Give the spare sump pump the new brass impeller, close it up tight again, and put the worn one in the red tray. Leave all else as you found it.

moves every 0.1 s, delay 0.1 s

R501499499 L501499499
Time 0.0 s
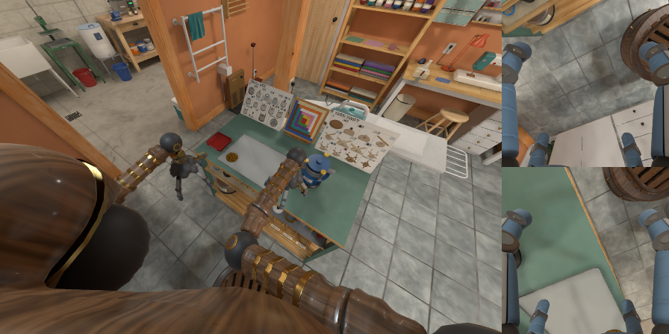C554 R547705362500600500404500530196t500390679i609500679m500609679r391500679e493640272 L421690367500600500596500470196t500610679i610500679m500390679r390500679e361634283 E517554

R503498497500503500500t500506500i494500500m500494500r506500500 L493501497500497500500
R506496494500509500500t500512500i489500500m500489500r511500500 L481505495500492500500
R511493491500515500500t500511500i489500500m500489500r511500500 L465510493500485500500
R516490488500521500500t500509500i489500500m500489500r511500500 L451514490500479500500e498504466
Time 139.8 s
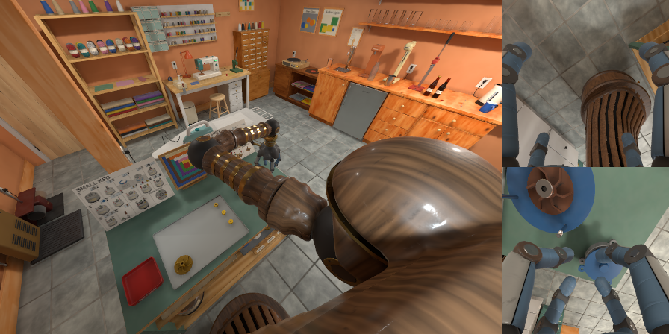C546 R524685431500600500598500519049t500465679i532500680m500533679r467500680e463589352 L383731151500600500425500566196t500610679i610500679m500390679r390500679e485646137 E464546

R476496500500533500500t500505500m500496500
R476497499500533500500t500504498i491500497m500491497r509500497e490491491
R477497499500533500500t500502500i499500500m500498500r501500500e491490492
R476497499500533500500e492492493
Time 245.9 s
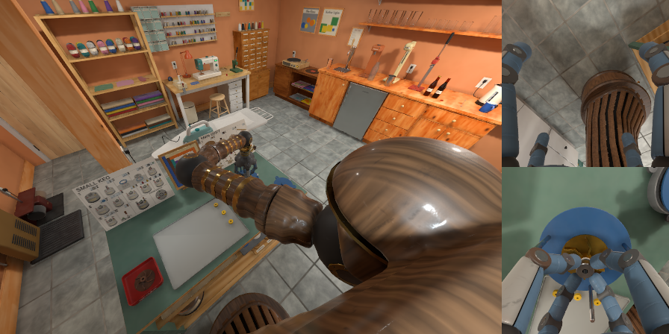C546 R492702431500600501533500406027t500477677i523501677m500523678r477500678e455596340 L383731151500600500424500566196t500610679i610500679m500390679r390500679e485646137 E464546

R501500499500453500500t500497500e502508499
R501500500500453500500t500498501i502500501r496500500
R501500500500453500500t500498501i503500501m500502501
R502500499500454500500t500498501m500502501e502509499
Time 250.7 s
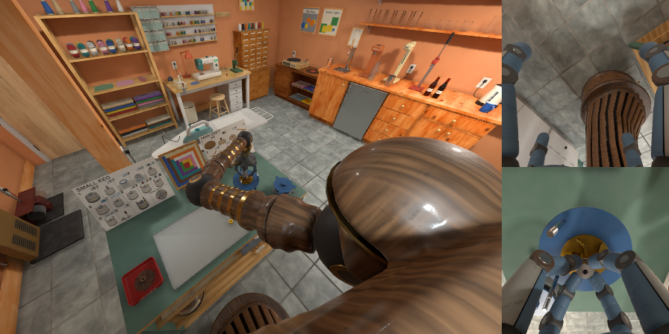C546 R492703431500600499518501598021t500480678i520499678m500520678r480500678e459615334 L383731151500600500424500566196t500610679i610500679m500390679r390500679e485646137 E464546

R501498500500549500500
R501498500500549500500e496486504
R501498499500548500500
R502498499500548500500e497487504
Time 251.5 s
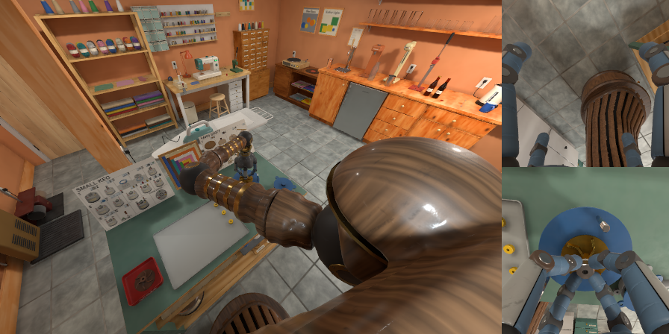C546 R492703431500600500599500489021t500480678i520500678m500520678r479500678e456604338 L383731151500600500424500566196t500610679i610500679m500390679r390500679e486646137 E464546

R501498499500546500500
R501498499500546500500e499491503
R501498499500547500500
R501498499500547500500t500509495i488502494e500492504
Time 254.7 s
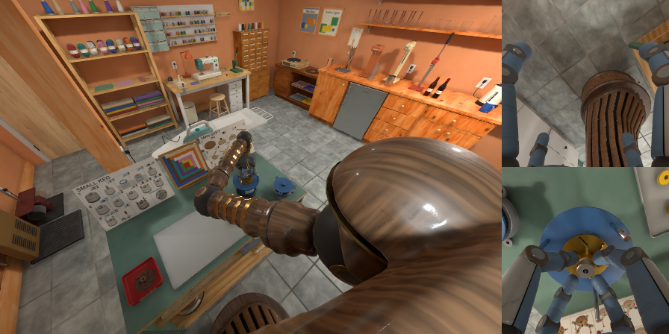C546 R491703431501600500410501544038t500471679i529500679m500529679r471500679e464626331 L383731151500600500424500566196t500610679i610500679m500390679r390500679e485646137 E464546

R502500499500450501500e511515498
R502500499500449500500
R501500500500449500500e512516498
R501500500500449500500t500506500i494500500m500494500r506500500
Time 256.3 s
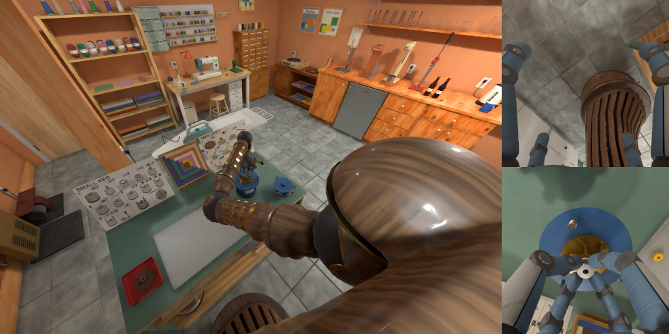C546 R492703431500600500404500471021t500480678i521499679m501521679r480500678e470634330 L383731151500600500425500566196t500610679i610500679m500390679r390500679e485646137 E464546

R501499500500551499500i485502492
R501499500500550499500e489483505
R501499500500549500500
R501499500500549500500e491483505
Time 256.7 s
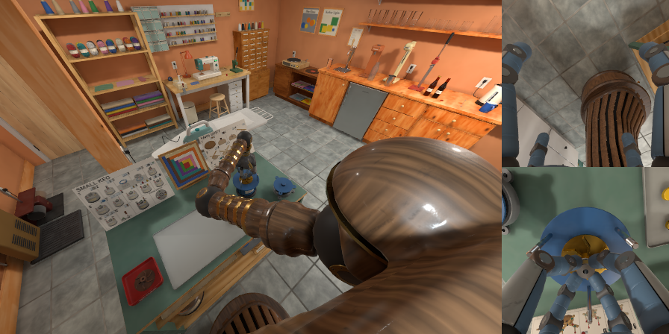C546 R492703431500600500411500546021t500480678i520499679m500521678r480500678e465627331 L383731151500600500425500566196t500610679i610500679m500390679r390500679e485646137 E464546

R501499500500549500500
R501499500500549500500
R501499500500549500500e493484505
R501499500500549500500
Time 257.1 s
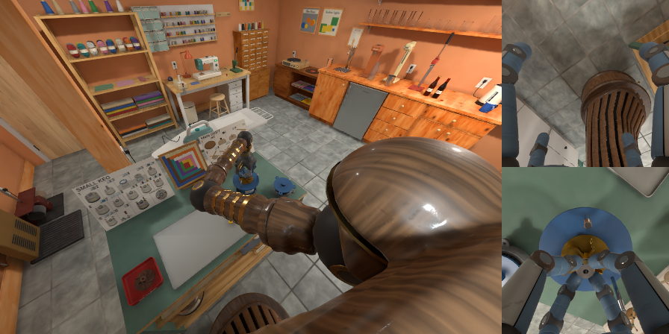C546 R492703431500600499467500594021t500480678i520500679m500521678r480500678e461620333 L383731151500600500424500566196t500610679i610500679m500390679r390500679e485646137 E464546

R501499500500549500500e494484505
R501499500500548500500
R502499500500548500500e496486505
R502499500500549500500
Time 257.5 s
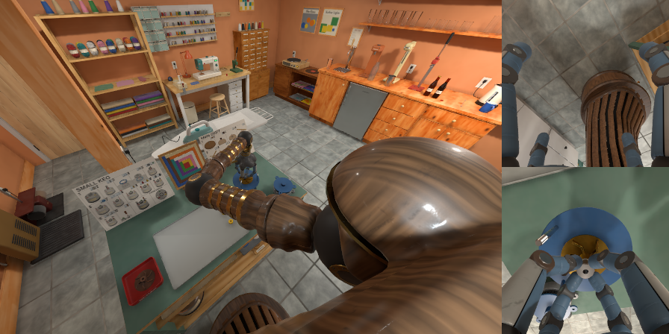C546 R492703431500600499539501592021t500480678i520500679m500521678r480500678e459614335 L383731151500600500424500566196t500610679i610500679m500390679r390500679e485646137 E464546

R502500500500549500500e497488504
R501499500500549499500i485503492m498485493r514498493
R501499500500549500500e497487504
R502499500500549500500
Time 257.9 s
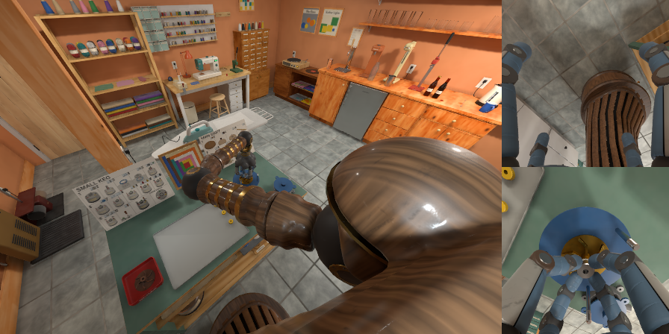C546 R492703431500600500591500540021t500480678i520500679m500521679r480500678e457608337 L383731151500600500424500566196t500610679i610500679m500390679r390500679e485646137 E464546

R502500500500549500500e498488504
R502500499500549500500e497486504
R501499499500548500500e497483506
R501500499500547500500
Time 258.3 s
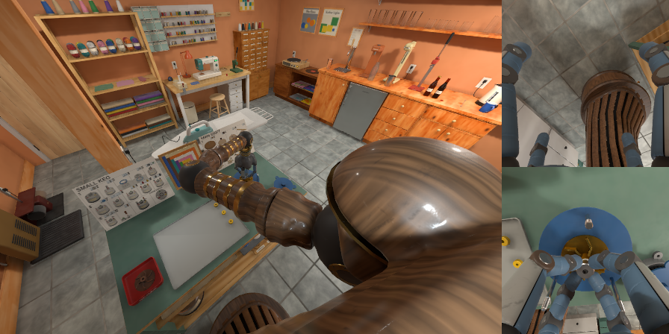C546 R492703431499600500594501467021t500480678i520500679m499520679r480499679e456602339 L383731151500600500425500566196t500610679i610500679m500390679r390500679e486646137 E464546

R501500499500547500500e499489504
R501499499500547500500
R502500500500547499500t500508496i488501494m500488494r512500494e500490504
R501499500500546499500t500503499i495501498m500495498r505500498e500486506
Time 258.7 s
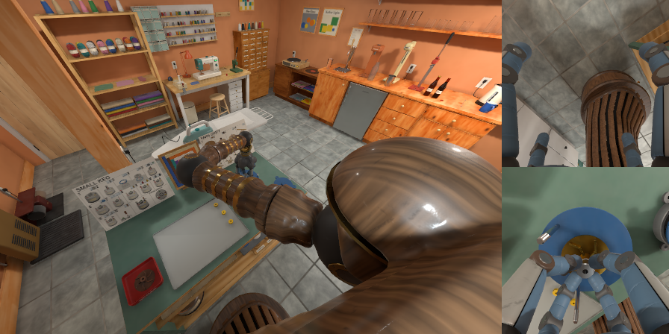C546 R492703431500600500549500413021t500480678i520500679m499520679r480499679e455597340 L383731151500600500424500566196t500610679i610500679m500390679r390500679e485646137 E464546

R501499499500546500500t500499500i501500500m500501500r499500500
R502500499500522500500t500499500i501500500e501508498
R501500500500484500500t500498499i502500499m500502499r498500499
R501500500500460500500t500498499i502500499m500502499r498500499
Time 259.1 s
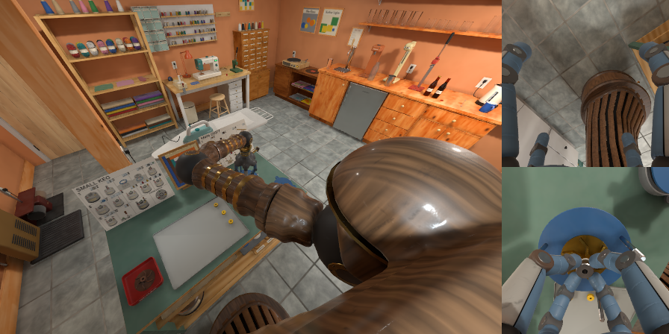C546 R492703431500600500509500400024t500478679i521500679m499522679r477499679e455594341 L383731151500600500424500566196t500610679i610500679m500390679r390500679e485646137 E464546

R501500500500453500500t500495500i506500500m500506500r495500500
R501500499500453501500t500493500i507500500m501507500r493501500
R501499499500453501500t500495500i505500500m501505500r495501500
R501499500500453500500t500498500r498501500e502509498
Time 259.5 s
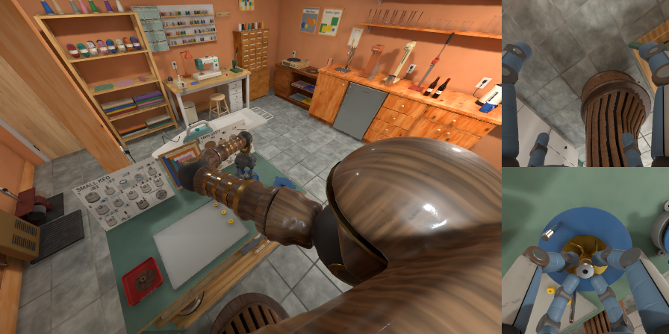C546 R492703431500600500571500429037t500472678i527500679m499528679r472499679e455600339 L383731151500600500424500566196t500610679i610500679m500390679r390500679e485646137 E464546

R502500500500453500500
R501500500500452501500
R501500499500451501500e502510496
R501499499500451500500
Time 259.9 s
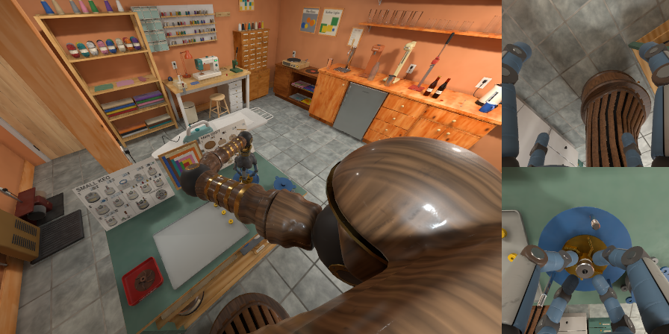C546 R492703431500600500600500495039t500471679i529500678m500529679r471500679e456605338 L383731151500600500424500566196t500610679i610500679m500390679r390500679e485646137 E464546

R501499499500451500500e503511497
R502500500500451500500
R501500500500452501500e504511498
R502500500500452500500
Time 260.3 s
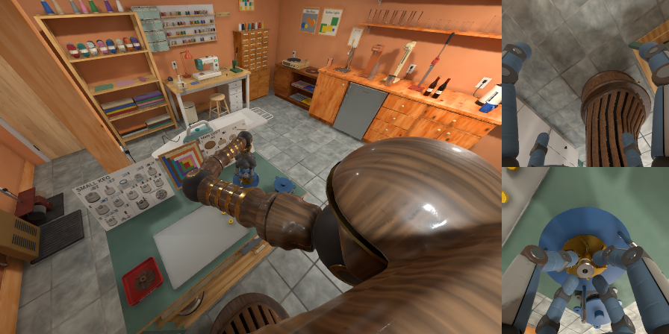C546 R492703431500600500576500565039t500471679i529500678m500529679r471500679e457610336 L383731151500600500424500566196t500610679i610500679m500390679r390500679e485646137 E464546

R501499500500451500500
R501500499500451500500e506513498
R501500499500452501500
R502500500500452501500e507513498
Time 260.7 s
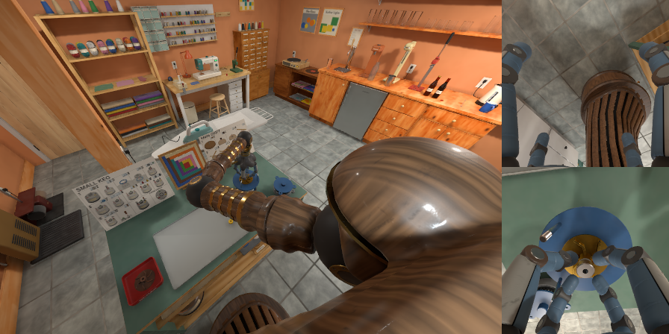C546 R491703431500600500512500599039t500471679i529500678m500529679r471500679e459616334 L383731151500600500424500566196t500610679i610500679m500390679r390500679e485646137 E464546

R502500500500451500500
R501499500500451500500e507514497
R501500499500451500500
R501499499500451500500e509515497
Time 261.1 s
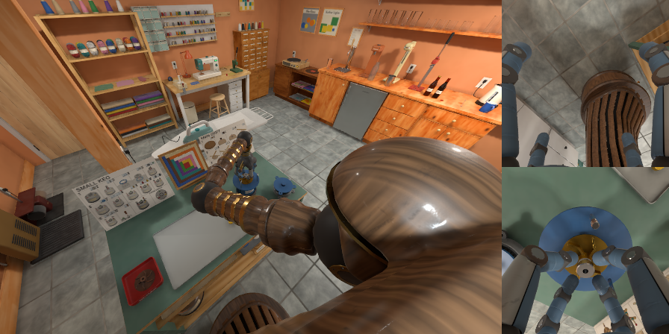C546 R491703431500600500441500581039t500471679i529500678m500529679r471500679e462622332 L383731151500600500425500566196t500610679i610500679m500390679r390500679e485646137 E464546

R502500500500450500500
R501500500500450501500e510514498
R501500499500450501500
R501499500500449500500e512516497
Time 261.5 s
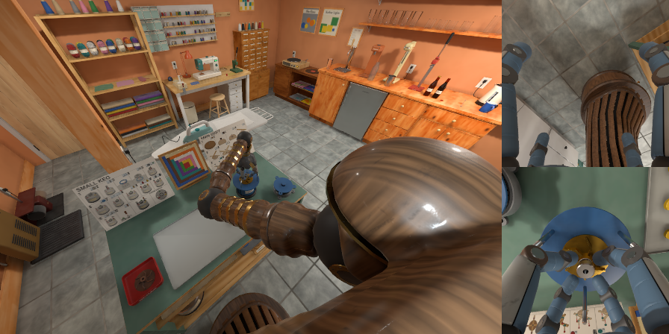C546 R491703431500600500402500518039t500471679i529500678m500529679r471500679e466629331 L383731151500600500424500566196t500610679i610500679m500390679r390500679e485646137 E464546

R502500500500449500500
R501500500500449500500t500502500i498500500m500498500r502500500e513515498
R501500499500449501500t500508500i493500500m500492500r508500500
R501499499500451501500t500511500i489500500m500488500r511500500e514514498
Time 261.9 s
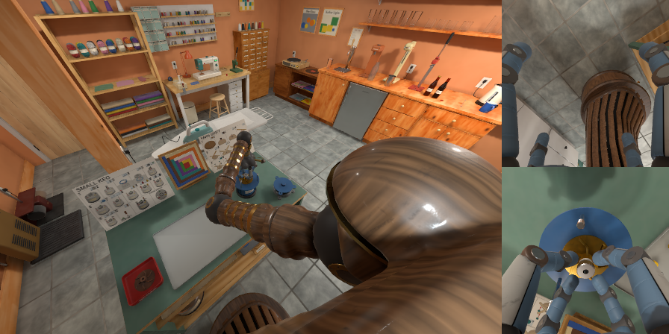C546 R491703431501600500418501443037t500472679i528500678m500528679r472500679e472636329 L383731151500600500424500566196t500610679i610500679m500390679r390500679e485646137 E464546

R502499499500469500500t500502499i496500498m500496498r504500498
R501499500500489501500t500501500i499500500m500499500r501500500
Rt500503499i497500499m500495498r505500498
Rt500508497i490500496m500489496r511500496
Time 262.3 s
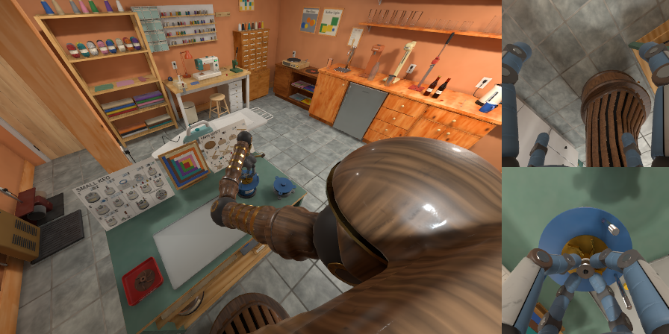C546 R492703431500600500445500416026t500478678i523500678m500523679r477500679e476641329 L383731151500600500424500566196t500610679i610500679m500390679r390500679e485646137 E464546

R501500499500503500500t500511495i485500492m500483492r516500492
R501500499500520500500i485500492
R501499499500540500500i486500493e487488501
R501499499500549500500
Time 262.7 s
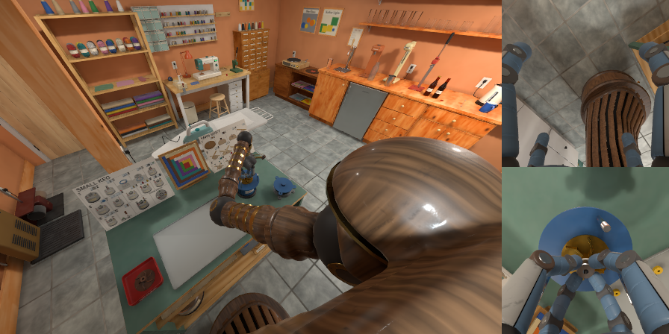C546 R492703431500600500429500430021t500480678i520499678m500521679r480500678e475640329 L383731151500600500425500566196t500610679i610500679m500390679r390500679e485646137 E464546

R501499499500551499500i486501493e485483503
R501499500500551499500r514499493
R501499500500551500500e487482504
R501499499500551500500
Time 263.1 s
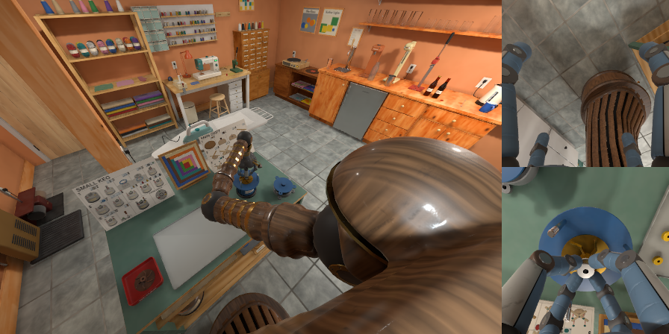C546 R492703431500600500400500500021t500480678i521499678m501521679r480501678e469633330 L383731151500600500424500566196t500610679i610500679m500390679r390500679e485646137 E464546

R501499499500551500500e489482504
R501499500500551500500
R501499500500550500500e491483505
R501499500500549500500i486503493m497485492r513498493
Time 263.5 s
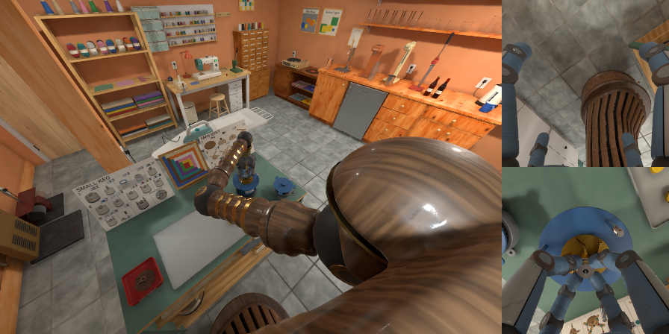C546 R492703431500600500429500571021t500480678i521499678m501521679r480500678e464625331 L383731151500600500424500566196t500610679i610500679m500390679r390500679e485646137 E464546

R501499500500549500500e492484505
R501499500500549500500
R501499500500548500500e494484505
R501499500500548500500
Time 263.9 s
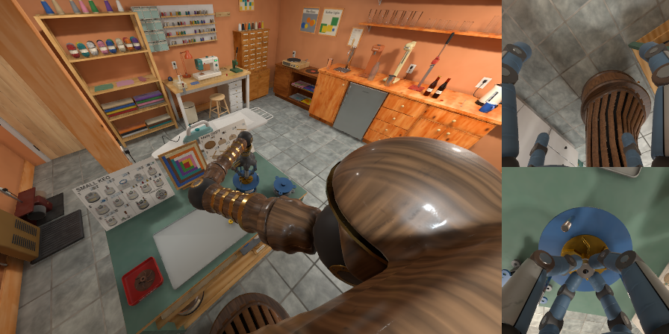C546 R492703431500600500496500600021t500480679i521500678m500521679r480500678e460618333 L383731151500600500424500566196t500610679i610500679m500390679r390500679e485646137 E464546

R501499500500549500500
R501499500500549500500e496486506
R502499500500549500500
R502500500500549500500e496486505
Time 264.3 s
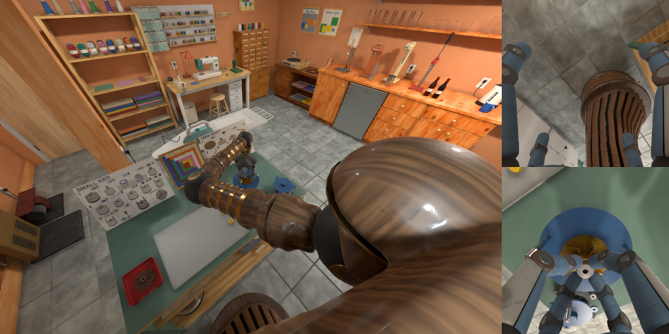C546 R491703431500600500565500576021t500480679i520500678m500520679r480499678e458612335 L383731151500600500424500566196t500610679i610500679m500390679r390500679e485646137 E464546

R502499500500549500500
R501499500500549500500
R501500500500549500500e498488504
R501499500500548500500
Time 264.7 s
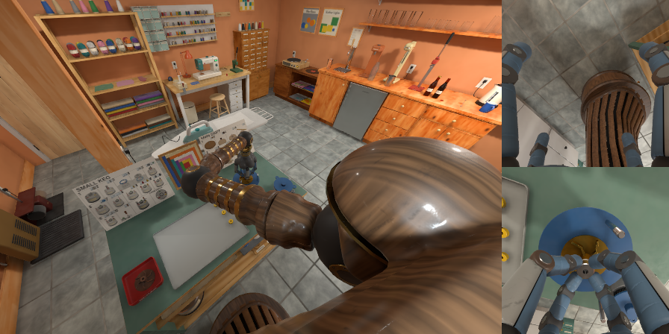C546 R492703431500600500599500511021t500480679i520500678m500521679r480499678e457607337 L383731151500600500424500566196t500610679i610500679m500390679r390500679e486646137 E464546

R502499499500548500500e498485506
R502499500500548500500e498482508
R501500500500547500500
R501499499500547499500e499491504
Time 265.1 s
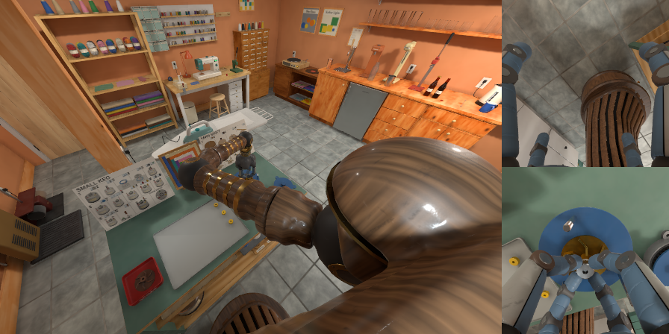C546 R492703431499600500581501442021t500480679i520500678m499521679r479499678e456600340 L383731151500600500425500566196t500610679i610500679m500390679r390500679e486646137 E464546

R501499499500547499500
R501500499500546500500t500505498i493501497m500493497r507500497e500487506
R501499499500546500500t500501500i499500500m500499500r501500500e501486508
R502499500500535500500t500499500i501500500m500501500r499500500e501498502
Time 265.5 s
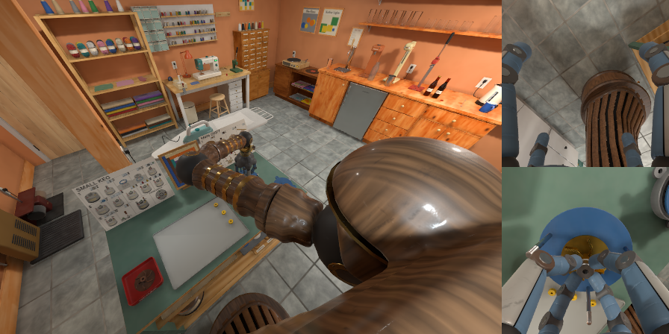C546 R492703431500600500523500403022t500480679i521500678m500521679r479500679e455595341 L383731151500600500424500566196t500610679i610500679m500390679r390500679e486646137 E464546

R501500500500500500500t500499499i501500499m499501499r498500499e501516494
R501500499500467500500t500498499i502500499m499502499r498499499
R501500499500454500500t500497500i503500500m500502500r498500500
R501500500500453500500t500493500i507500500m501507500r494500500e501509496
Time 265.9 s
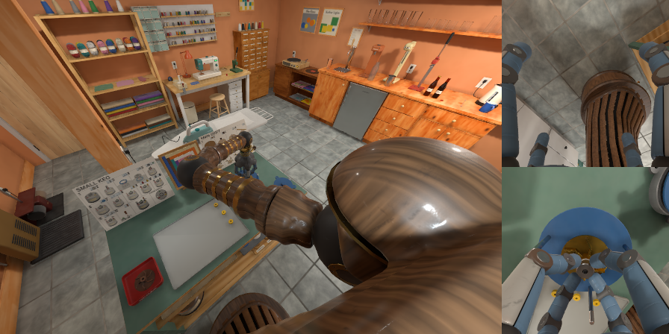C546 R492703431500600500535500406027t500477679i523500678m499523679r476499678e455598340 L383731151500600500424500566196t500610679i610500679m500390679r390500679e485646137 E464546

R501500500500453500500t500493500m501505500r495501500
R501500499500453501500t500496500
R502499499500453501500i501500501e502509498
R501499500500452500500t500501500i500500501
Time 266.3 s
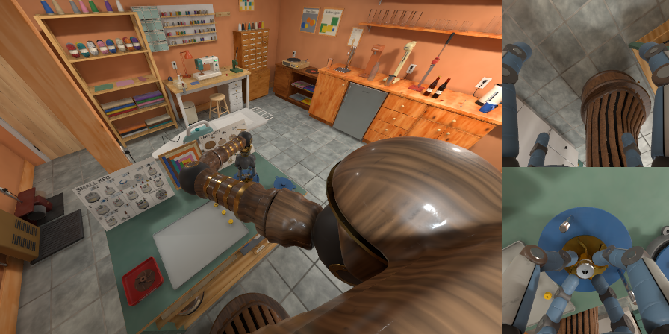C546 R492703431500600500588500453038t500470679i529500678m500528679r471500679e456603338 L383731151500600500424500566196t500610679i610500679m500390679r390500679e485646137 E464546

R501500500500452500500e503510498
R501500500500452500500
R501499499500451501500e503510497
R501500499500451501500
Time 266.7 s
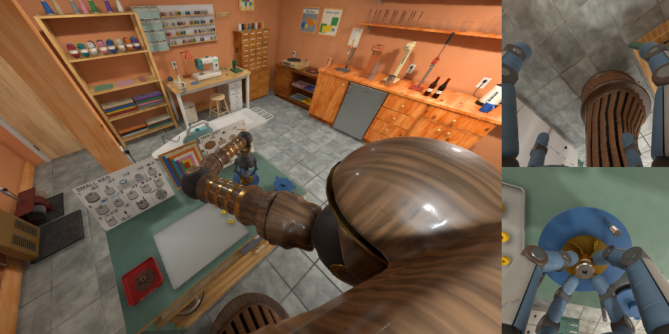C546 R492703431500600500597500525038t500471679i529500679m500528679r471500679e457607337 L383731151500600500424500566196t500610679i610500679m500390679r390500679e485646137 E464546

R502500500500452500500e505512498
R502500500500451500500
R501499500500451500500e505512498
R501500499500452500500
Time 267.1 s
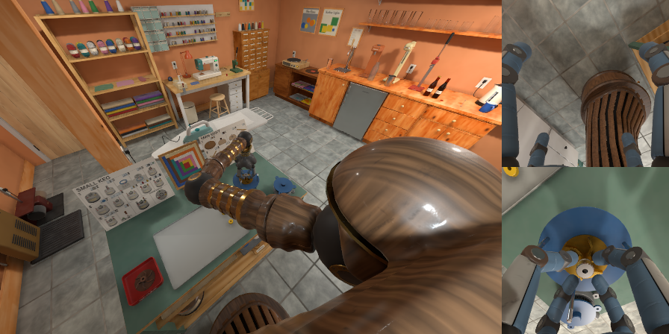C546 R492703431500600500554500584038t500471679i529500679m500528679r471500679e458613335 L383731151500600500424500566196t500610679i610500679m500390679r390500679e485646137 E464546

R501499499500452500500
R502500500500451500500e507514498
R502500500500451500500
R501499500500451501500
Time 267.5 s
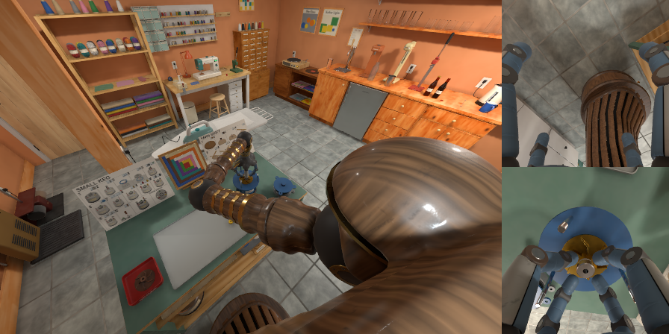C546 R492703431500600500482500598038t500471679i529500679m500529679r471500679e461619333 L383731151500600500424500566196t500610679i610500679m500390679r390500679e485646137 E464546

R501500499499451501500e508513498
R501500499500452500500
R502500500500451500500
R501499500500449500500e511515498
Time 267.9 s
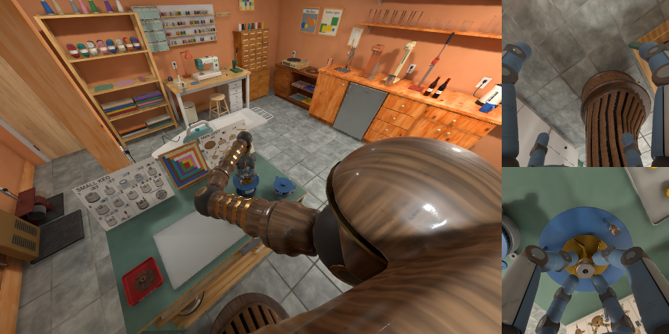C546 R491703431500600500420500560038t500471679i529500679m500529679r471500679e464626331 L383731151500600500424500566196t500610679i610500679m500390679r390500679e485646137 E464546

R501500500500449501500
R501500499500449501500e511515497
R502500499500449500500
R501499500500449500500i499500500e513516498
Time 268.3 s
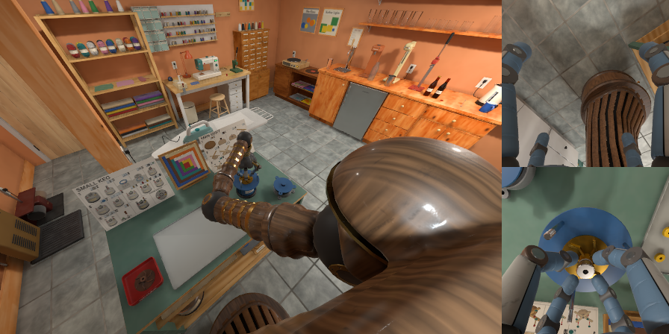C546 R491703431500600500401500486038t500471679i529500679m500529679r471500679e469633330 L383731151500600500425500566196t500610679i610500679m500390679r390500679e485646137 E464546

R501500499500449500500t500506500i493500500m500494500r506500500
R501500500500449501500t500511500i489500500m500489500r511500500e515514498
R502500500500461501500t500502499i496500498m500496499r504500499
R501499499500482501500t500506497i490500495m500490496r509500496
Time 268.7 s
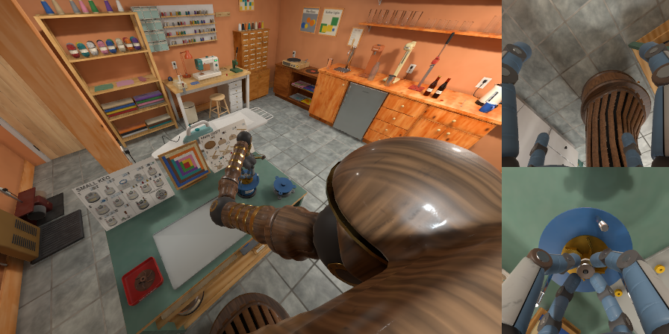C546 R492703431501600500438500422025t500479679i522500680m500523679r477500679e475640329 L383731151500600500424500566196t500610679i610500679m500390679r390500679e485646137 E464546

Rt500508495i486500492m501487492r512500493
Rt500508497i488500494m501488494
Rt500505498i491500496m501491496r509501496
Rm500491496
Rr509500496
